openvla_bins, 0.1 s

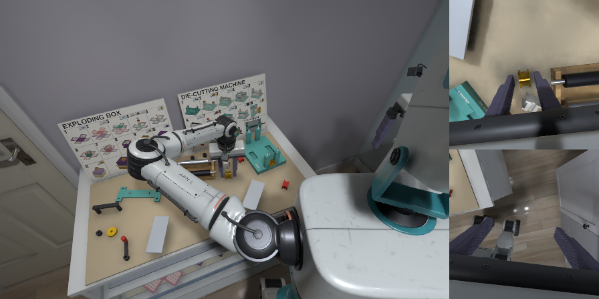R 539 -21 704, 5 69 72, 100 -3 -5, 128. L 16 100 949, 5 69 72, -99 10 -3, 41. Base. Camera 784, -6 -69 -73

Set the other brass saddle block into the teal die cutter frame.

128 128 128 128 128 128 255 128 128 128 128 128 128 2 128 128 128
